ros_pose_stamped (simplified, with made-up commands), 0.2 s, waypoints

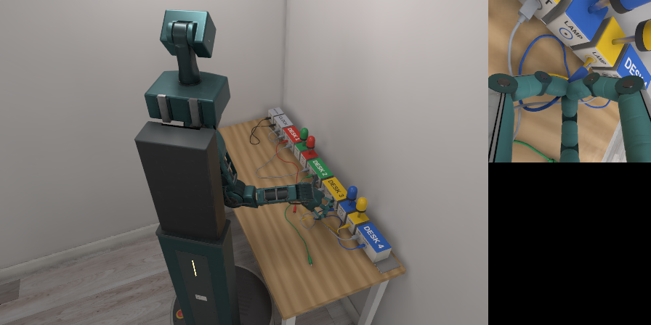R 215 -438 108, 24 -61 -76, -72 -64 29, 0, tips 0 -10 138, 4 2 135, -9 5 138. Base. Camera -833 -400 1287, 71 21 -67, 25 -97 -4
pose: {position: {x: 0.2149, y: -0.4376, z: 0.1080}, orientation: {x: 0.873, y: -0.341, z: 0.237, w: 0.257}}
gripper: {position: 0.0002}
thumb: {thumb_x: 0.0000, thumb_y: -0.0099, thumb_z: 0.1378}
index: {index_x: 0.0041, index_y: 0.0023, index_z: 0.1346}
middle: {middle_x: -0.0092, middle_y: 0.0053, middle_z: 0.1380}
base: {forward: 0.0000, left: 0.0000, turn_left: 0.000}

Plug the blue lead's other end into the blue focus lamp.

pose: {position: {x: 0.2288, y: -0.4415, z: 0.1088}, orientation: {x: 0.898, y: -0.252, z: 0.260, w: 0.248}}
gripper: {position: 0.0158}
thumb: {thumb_x: 0.0000, thumb_y: 0.0110, thumb_z: 0.1193}
index: {index_x: -0.0164, index_y: -0.0097, index_z: 0.1121}
middle: {middle_x: 0.0168, middle_y: -0.0097, middle_z: 0.1095}
base: {forward: 0.0001, left: 0.0000, turn_left: 0.001}
